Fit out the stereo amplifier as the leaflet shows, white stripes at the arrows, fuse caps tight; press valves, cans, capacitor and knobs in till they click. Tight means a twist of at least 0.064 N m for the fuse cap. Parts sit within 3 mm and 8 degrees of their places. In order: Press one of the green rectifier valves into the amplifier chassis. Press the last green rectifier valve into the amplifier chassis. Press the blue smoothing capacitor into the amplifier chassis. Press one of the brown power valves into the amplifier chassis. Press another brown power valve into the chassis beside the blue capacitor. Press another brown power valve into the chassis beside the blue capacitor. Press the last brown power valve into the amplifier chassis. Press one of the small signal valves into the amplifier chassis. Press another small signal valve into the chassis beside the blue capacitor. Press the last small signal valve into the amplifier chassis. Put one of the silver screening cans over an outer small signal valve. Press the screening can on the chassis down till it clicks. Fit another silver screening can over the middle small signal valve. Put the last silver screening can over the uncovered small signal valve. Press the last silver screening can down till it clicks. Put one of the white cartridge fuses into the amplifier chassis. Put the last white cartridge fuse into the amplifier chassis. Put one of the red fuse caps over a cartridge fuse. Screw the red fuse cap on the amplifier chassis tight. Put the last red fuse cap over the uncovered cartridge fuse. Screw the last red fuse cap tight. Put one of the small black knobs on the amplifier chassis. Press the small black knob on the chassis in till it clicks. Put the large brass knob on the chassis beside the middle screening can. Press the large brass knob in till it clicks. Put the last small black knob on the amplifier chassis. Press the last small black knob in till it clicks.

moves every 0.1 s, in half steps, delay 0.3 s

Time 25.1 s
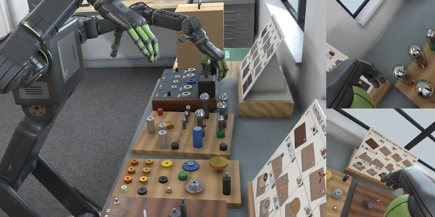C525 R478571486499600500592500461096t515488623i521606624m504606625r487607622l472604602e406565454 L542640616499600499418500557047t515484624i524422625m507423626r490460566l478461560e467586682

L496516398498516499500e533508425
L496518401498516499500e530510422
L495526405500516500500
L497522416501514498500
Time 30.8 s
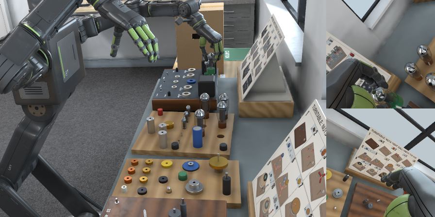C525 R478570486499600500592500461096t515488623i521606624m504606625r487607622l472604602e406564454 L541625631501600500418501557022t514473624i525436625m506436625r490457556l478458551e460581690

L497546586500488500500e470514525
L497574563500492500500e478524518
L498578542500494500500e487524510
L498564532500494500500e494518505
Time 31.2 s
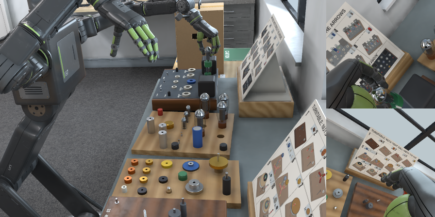C525 R478570486499600500592500461096t515488623i521606624m504606625r487607622l472604602e406564454 L540627657500600500411500546022t514473624i525436625m506436625r490457556l478458551e450584700

L497544520
L499524512
L498510506
hold
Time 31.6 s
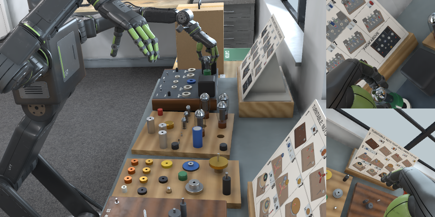C525 R478571486499600500592500461096t515488623i521606624m504606625r487607622l472604602e406564454 L540642666500600500409500542022t514473624i525436625m506436625r490457556l478458551e448588702

hold
hold
hold
hold
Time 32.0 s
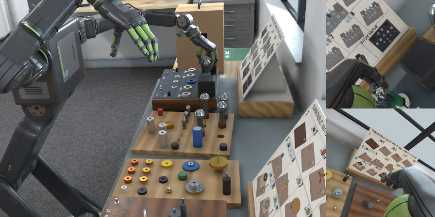C525 R478570486499600500592500461096t515488623i521606624m504606625r487607622l472604602e406564454 L540645668500600500409500542022t514473624i525436625m506436625r490457556l478458551e447589702

L498496496t504471489i497516494
hold
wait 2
L498502499497496498500t504471490
L498508496495492496500t503476492i497513495m500512495
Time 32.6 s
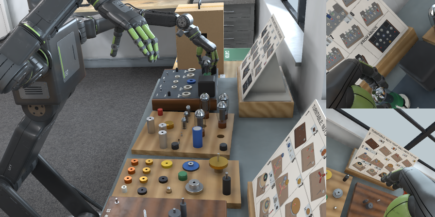C525 R478570486499600500592500461096t515488623i521606624m504606625r487607622l472604602e406564454 L540645667500600500409500542022t514473624i525436625m506436625r490457556l478458551e447589702

L497510498
L498510499498498499500
L500510500
L498510499
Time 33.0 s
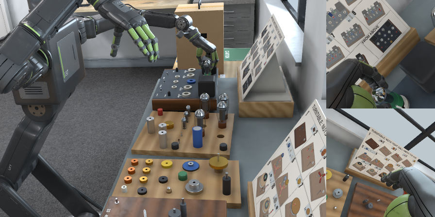C525 R478570486499600500592500461096t515488623i521606624m504606625r487607622l472604602e406564454 L540647667501600498408502539022t514473624i524436625m506436625r490457556l478458551e447590702

L496508499
L496508499
L497512500t504472490i497515495m500513495
L496516502t504468488i497517494m500515494
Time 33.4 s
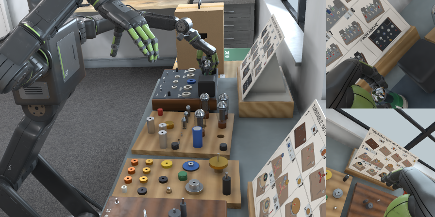C525 R478570486499600500592500461096t515488623i521606624m504606625r487607622l472604602e406564454 L540649667502600498408503538022t514473624i524436625m506436625r490457556l478458551e447590702

L496520502t505465486i497518493m499516493
L496522502
L493526502t505466486
L493528502
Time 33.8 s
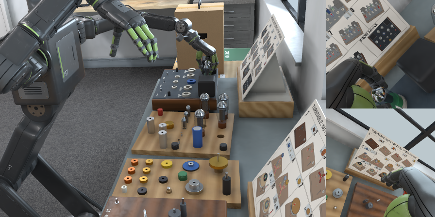C525 R478570486500600500592500461096t515488623i521606624m504606625r487607622l472604602e406564454 L540650667503600498408503538022t514473624i524436625m507436625r490457556l478458551e447591702

L493532502
L495534504t504466486i498517494
hold
hold
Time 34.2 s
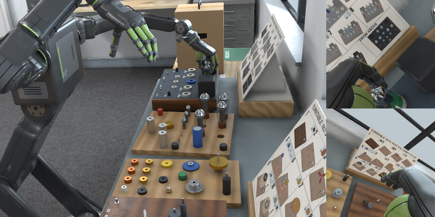C525 R478570485500600500592500461096t515488623i521606624m504606625r487607622l472604602e406564454 L540651667503600498408504538021t514472624i523436625m505436625r490457556l478458551e447591702

L494518501
L496508502
L496506502
hold
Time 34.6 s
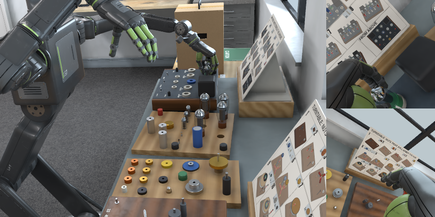C525 R478570486500600500592500461096t515488623i521606624m504606625r487607622l472604602e406564454 L540651667503600498408504538021t514472624i524436625m505436625r490457556l478458551e447591702

hold
L496506499t503474491i498513496m500513495
L496504499t501491498i499504499m500505499
L496500499t500501500i500499500m500499500
L494492501t500503500i500497500m500497500
L494470501t500505500i500495500m500495500
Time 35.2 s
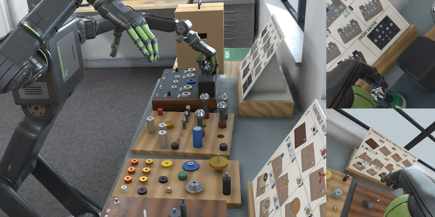C525 R478570486499600500592500461096t515488623i521606624m504606625r487607622l472604602e406564454 L540651667502600498408503538022t514472624i524436625m506436625r490457556l478458551e447591702

L496444499t500514500i500486500m500486500r500502504l501502502
L497416498t501511500i499487499m501486499r500501504l500501503
Re502498501 L496406489i500492500m501492500r500502507l501502506e501470498
L490434454i500499500e511474493
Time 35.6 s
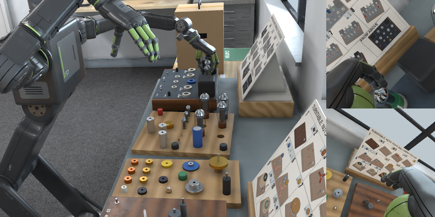C525 R478570486499600500592500461096t515488623i521606624m504606625r487607622l472604602e406564454 L540647667502600498408502538031t514477624i524431625m505431626r490457556l478458551e446591703

L484470417503498500500m500501500r500500503l500500503e517486488
L483498398t500499500r500500502l500500502e529490479
L481512391r500500502l500500502
L479516390
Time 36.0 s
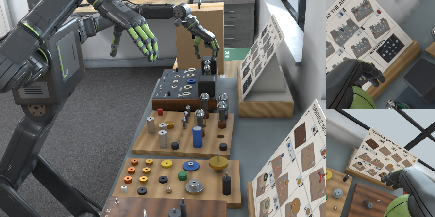C525 R478570486499600500592500461096t515488623i521606624m504606625r487607622l472604602e406564454 L538632658502600498407503538051t515486624i524421625m506420626r490459563l479461557e447585702

L478520392499498502500r500500501
L478518392r500500501
L479518390e548494451
L479518393e550498445
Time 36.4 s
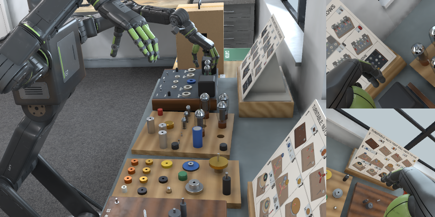C525 R478570486499600500592500461096t515488623i521606624m504606625r487607622l472604602e406564454 L535635637502600499407502537050t515485624i524421625m506421625r490459565l478461559e453585698

L479518393500498500500e552500436
L479518390e552502429
L479520393
L481516394500498500500
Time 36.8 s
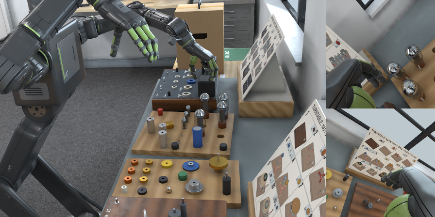C525 R478570486500600500592500461096t515488623i521606624m504606625r487607622l472604602e406564455 L531640610501600499407502536050t515485624i524421625m506421625r490460566l478461559e466584684

L480518396
L479518393e537510410
L479520393500500500500e532510403
L480528396e526516401
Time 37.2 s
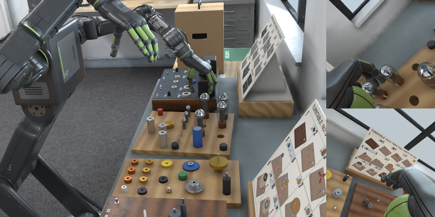C525 R478571486499600500592500461096t515488623i521606624m504606625r487607622l472604602e406564454 L528644589501600499406501535050t515485624i524421625m506421625r490460566l478461559e474586672

L480532401500498500500e518520402
L483530414500498500500
L485526431
L489520449
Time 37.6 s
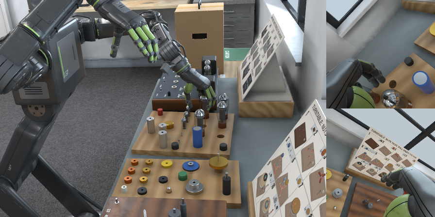C525 R478571485499600500592500461096t515488623i521606624m504606625r487607622l472604602e406565454 L523651563500600500406500534050t515485624i524421625m506421625r490460566l478461559e482589646

L493512469
L495504486
hold
hold
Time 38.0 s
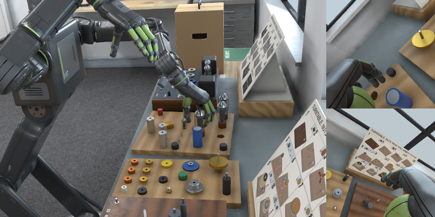C525 R478570485499600500592500461096t515488623i521606624m504606625r487607622l472604602e406565455 L521656551500600500406500534050t515485624i524421625m506421625r490460566l478461559e482593634

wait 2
L498498503
L499498504
hold
L499498504
hold
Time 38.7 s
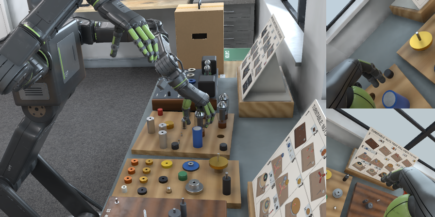C525 R478571485499600500592500461096t515488623i521606624m504606625r487607622l472604602e406565455 L521656550500600500406500534050t515485624i524421625m506421625r490460566l478461559e482593634

hold
L496508502
L496522502
L496536502
L496542502499500502500e498520493
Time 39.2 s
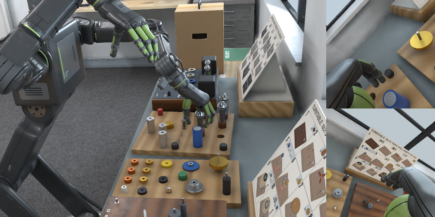C525 R478571485499600500592500461096t515488623i521606624m504606625r487607622l472604602e406565455 L521656550500600500406500534050t515485624i524421625m506421625r490460566l478461559e482594634

L496532502
L496518502500500500500
L498506503
hold
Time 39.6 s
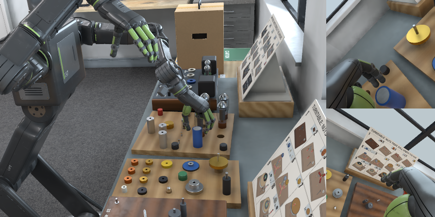C525 R478570485499600500592500461096t515488623i521606624m504606625r487607622l472604602e406564455 L521664550499600500406499534050t515485624i524421625m506421625r490460566l478461559e482598633

hold
Lt500495500i500505500m500505500
L499498502
Li500505500m500505500
Lt500497500i500505500m500505500
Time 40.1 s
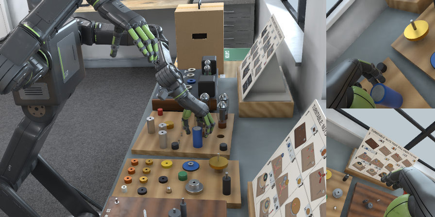C525 R478571485499600500592500461096t515488623i521606624m504606625r487607622l472604602e406564455 L521666551500600500406500534049t515485624i524421625m506421625r490460566l478461559e481599633

Lt500497500i500505500m500505500
Lt500497500i500505500m500505500
Lt500497500i500505500m500505500
Lt500497500i500505500m500505500
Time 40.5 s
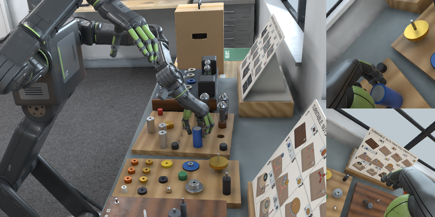C525 R478571485499600500592500461096t515488623i521606624m504606625r487607622l472604602e406564455 L521666550500600500406500534037t515480624i524428625m506428625r490460566l478461559e481599633

Lt500496500i499500500m500505500
Li499503499m500502499
Lt501485497i499508498m500506497r500500498l501500498
Lt502475492i499514496m500511495r500500497
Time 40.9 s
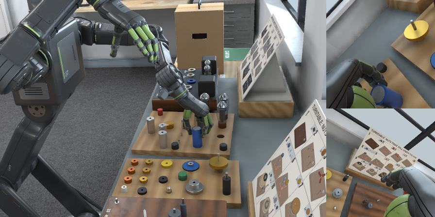C525 R478571485499600500592500461096t515488623i521606624m504606625r487607622l472604602e406564455 L521666550500600500406500534030t515478624i524432626m506433626r490460566l478461559e481599633

L498492503t502472491i498514496m499512495l501500497
L498484503t502472491i498515496m499514495r500500497
L499466504r500500497l501500498
L498448506l501500498
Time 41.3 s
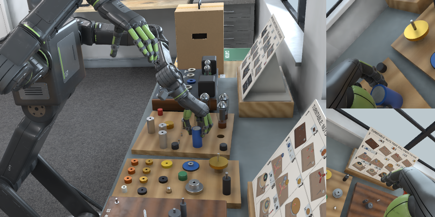C525 R478571485499600500592500461096t515488623i521606624m504606625r487607622l472604602e406564455 L521666550499600500406499534027t516476624i524433625m506434625r490460564l479461558e481598633

L499426514500498500500r500500497l500500498
L499408527e503446525
L499400537500496500500r500499497l500500498e500438533
L500398543500496500500
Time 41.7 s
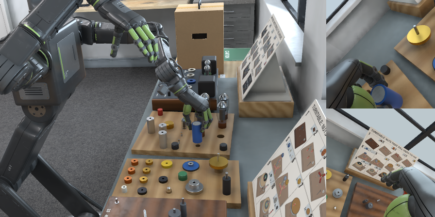C525 R478571485499600500592500461096t515488623i521606624m504606625r487607622l472604602e406564455 L520658551499600500406499534027t515476624i524434626m506435625r490460561l479461555e482593635

L498410554502496501500
L499424570500494500500r500499498l500499499
L500452588500492500500
L502480602502490501500e481488584
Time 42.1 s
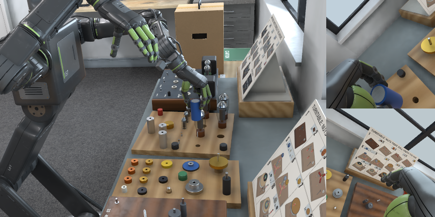C525 R478571485499600500592500461096t515488623i521606624m504606625r487607622l472604602e406564455 L521639558500600500405500531027t515476624i524434626m506435625r490459558l479460553e482584642

L501496607502490501500r500499499l500499499e476496583
L501500610500490500500e469502590
L499502608500490500500e464506586
L499500608500490500500e458506584
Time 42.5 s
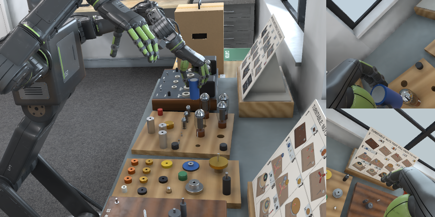C525 R478570485499600500592500461096t515488623i521606624m504606625r487607622l472604602e406564454 L521628575500600500403500526027t515476624i524434626m506435625r490458556l478460552e479578657

L501500607500490500500e454508578
L501500610502490501500e450506575
L501500607502490501500
L502500608500490500500
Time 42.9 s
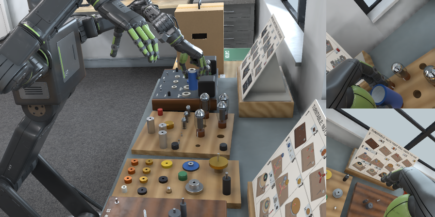C525 R478571485499600500592500461096t515488623i521606624m504606625r487607622l472604602e406564454 L521629599500600500402500518027t515476624i524434626m506435625r490458556l478459551e471579676

L499502606500490500500
L501504607500490500500
L502508605502490501500
L501512607502490501500
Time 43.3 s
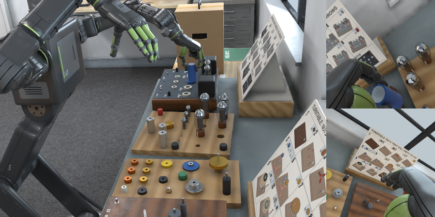C525 R478570486499600500592500461096t515488623i521606624m504606625r487607622l472604602e406564454 L522630625500600500401500510027t515476624i524434626m506435625r490458556l478459551e455582696

L500520601500490500500e439506539
L500530601501490498500
L501536597501492498500
L501540600500490500500
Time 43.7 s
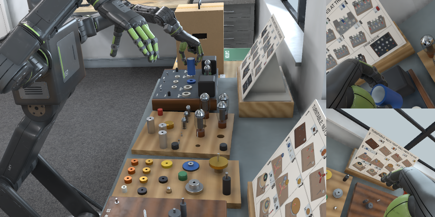C525 R478570486499600500592500461096t515488623i521606624m504606625r487607622l472604602e406564454 L522632648499600500400499503027t515476624i524434626m506435625r490458556l478459551e442585705

L501538587500492500500
L499536570500494500500
L499530547500496500500
L499524527500496500500
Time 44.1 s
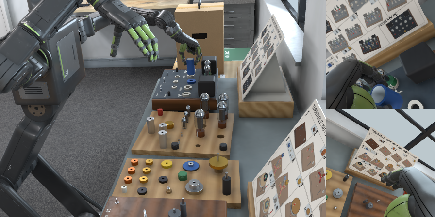C525 R478570486499600500592500461096t515488623i521606624m504606625r487607622l472604602e406564454 L522641670499600500400499495027t515476624i524434626m506435625r490458556l478459551e432588710

L499512512
hold
L498498499
hold
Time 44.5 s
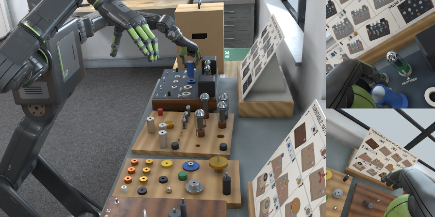C525 R478570486499600500592500461096t515488623i521606624m504606625r487607622l472604602e406564454 L522648679499600500400499493027t515476624i524434626m506435625r490458556l478459551e429589711

hold
hold
hold
L498496496
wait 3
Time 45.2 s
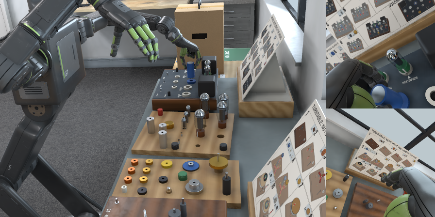C525 R478570486499600500592500461096t515488623i521606624m504606625r487607622l472604602e406564454 L522648680499600500400499492027t515476624i524434626m506435625r490458556l478459551e430589711

L498500499498500499500t504467488i497518494m500515494r499499500
L498504499497500500500t504466487
L499506502m500516493
L500506500497500500500
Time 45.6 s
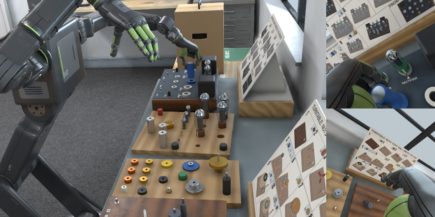C525 R478570486499600500592500461096t515488623i521606624m504606625r487607622l472604602e406564454 L522648679500600500400500492026t515476624i524434626m506435625r490457556l478459551e430589711

L498506499
L496508499
L496510499
L496510499
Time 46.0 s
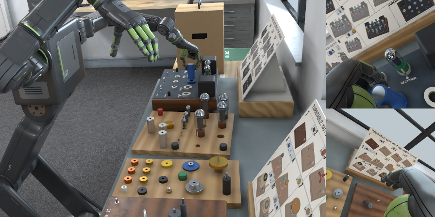C525 R478570486499600500592500461096t515488623i521606624m504606625r487607622l472604602e406564454 L522650679499600498400499492026t515475624i524434626m507434625r490457556l478459551e430589711

L494514501
L494518501
L495520504
L493524502
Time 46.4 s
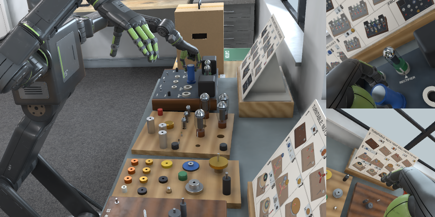C525 R478570486499600500592500461096t515488623i521606624m504606625r487607622l472604602e406564454 L522651679500600498400500492026t515475624i524434625m507434625r490457556l478459551e430590711

L493528502
L493530502
L493526502
L493522502
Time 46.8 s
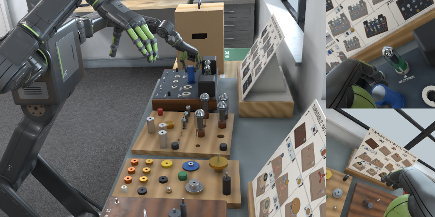C525 R478570485500600500592500461096t515488623i521606624m504606625r487607622l472604602e406564454 L522653679501600498400501492026t515475624i524434625m507434625r490457556l478459551e430590711

L494514501
L494506501
L496504499
hold
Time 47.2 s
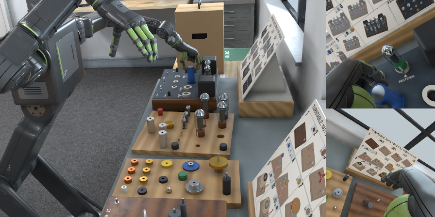C525 R478570486500600500592500461096t515488623i521606624m504606625r487607622l472604602e406564454 L522653679501600498400501492026t515475624i524434626m507434625r490457556l478459551e430590711

hold
Lt502474492i498514496m499513495
L496502499t501491498i499505499m500505499
L496500499t500501500i500499500m500499500
L496492499t500503500i500497500m500497500
L494474501t500505500i500495500m500495500
L496450499t500515499i500484499m500484499r500502503l500500503
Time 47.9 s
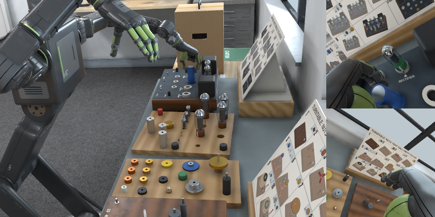C525 R478570486499600500592500461096t515488623i521606624m504606625r487607622l472604602e406564454 L522653679500600498400499492027t515476624i525433626m507434625r490457556l478459551e430590711

L497426498t500512500i499485499r500501503l500501503
L499418489502504501500t500507500i499491499m499491500r500502507l501502506
L503440457502514501500i499499500r500500504l501501503
L508472425500524500500t500499500r500500502l500500503e535488484
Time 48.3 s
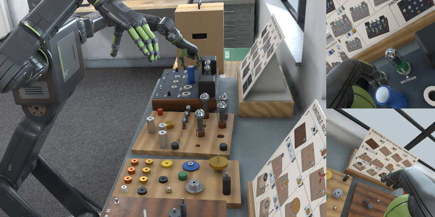C525 R478570486499600499592500461096t515488623i521606624m504606625r487607622l472604602e406564454 L522648679499600498400499492042t515482624i525426626m507426625r490457557l478459552e429589711

L511496407501530498500m500501500r500500502l500500502e543490480
L512510403501532498500i500501500e548492477
L510516402500532500500r500500502
L509512403498530499500r500500502l501500501
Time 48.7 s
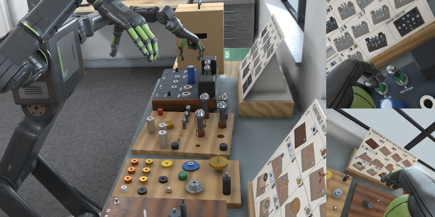C525 R478570486499600500592500461096t515488623i521606624m504606625r487607622l472604602e406564454 L523636671499600498400499502057t515489624i524417625m506417625r490459562l478460557e433587710

L509514403500530500500
L509516403501532498500r500501501
L511516405500532497500r500501501
L511514405498532499500
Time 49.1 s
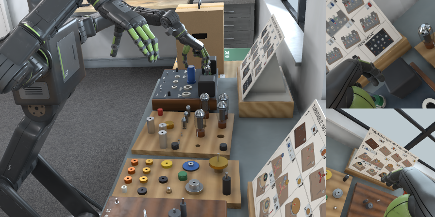C525 R478570486499600500592500461096t515488623i521606624m504606625r487607622l472604602e406564454 L526639649499600499403499525056t515489624i524418625m506418625r490459565l478461559e444586704

L509514403500530500500e555500449
L509514403501530498500e556502444
L509510416500528497500e548506448
L508510431498524499500e539508457
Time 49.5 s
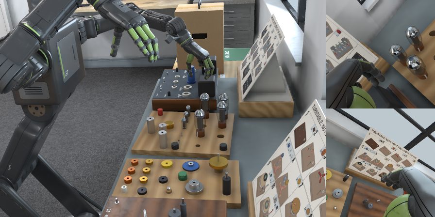C525 R478570486499600500592500461096t515488623i521606624m504606625r487607622l472604602e406564454 L529642628499600500412499548056t515489624i524418625m506418625r490460566l479461559e456588695

L504508452500516500500e526506467
L500504470500510500500e517504478
L500498487
hold
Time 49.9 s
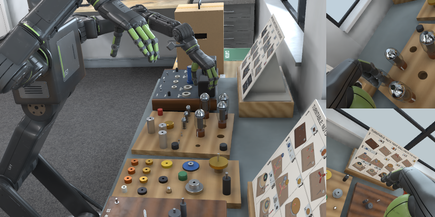C525 R478571485499600500592500461096t515488623i521606624m504606625r487607622l472604602e406564454 L532645609500600500424500565056t515489624i524418625m506418625r490460566l479461559e466588684

L499498502
hold
hold
hold
